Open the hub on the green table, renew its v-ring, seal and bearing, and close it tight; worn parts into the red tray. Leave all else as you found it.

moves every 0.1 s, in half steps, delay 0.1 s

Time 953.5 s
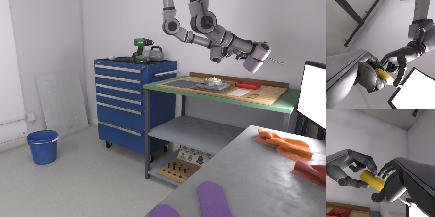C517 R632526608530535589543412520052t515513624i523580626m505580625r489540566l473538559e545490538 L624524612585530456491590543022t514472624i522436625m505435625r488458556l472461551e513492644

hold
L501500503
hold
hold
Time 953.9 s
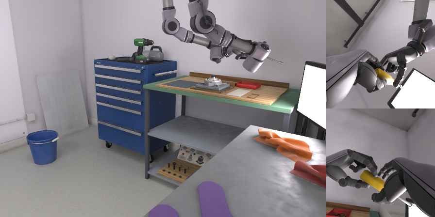C517 R632526608530535589543412520052t515513624i523580626m505580625r489540566l473538559e545490538 L624524612585529455492590543022t514472624i522436625m505435625r488458556l472461551e513492644

hold
R490488469
R479476440
R472474423
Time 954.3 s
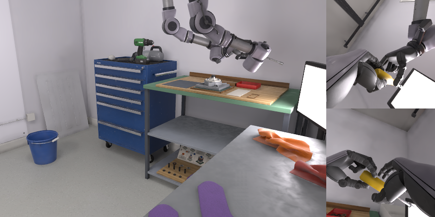C517 R631525606530534589543412520052t515513624i523580626m505580625r489540566l473538559e543490536 L624524612585529455492590544022t514472624i522436625m505435625r488458556l472461551e513492644

R474474427499502502500 L497500505501498503500
R480486418488510512500 L486494540501488518500
R482502406476520524500 L469490572499478535500
R480510400471526529500 L458488591500472544500t507462483i498522491l500499500
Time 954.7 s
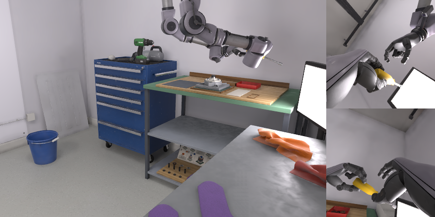C517 R626520589531539586546414522052t515513624i523580626m505580625r489540566l473538559e530492523 L624524614584534458486589543022t514472624i522436625m505435625r488458556l472461551e510492645

R484508402471528529500 L462484592500470542500
R486506401471528529500 L466482592499470541500
R486508397469528530500 L463482593500468542500
R488508397469530530500 L465484594500468542500
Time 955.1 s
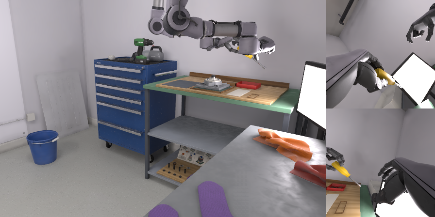C517 R622523567534563569568432528052t515513624i523580626m505580625r489540566l473538559e514489510 L615522634576559473451579537022t516472624i522436625m505435625r488458556l472460551e490491648

R489508400470530528500 L468484593500468542500
R489508400470530528500 L466484597500468542500
R488510402467528529500 L467486595500468542500
R489512400466528531500 L468486598502468543500
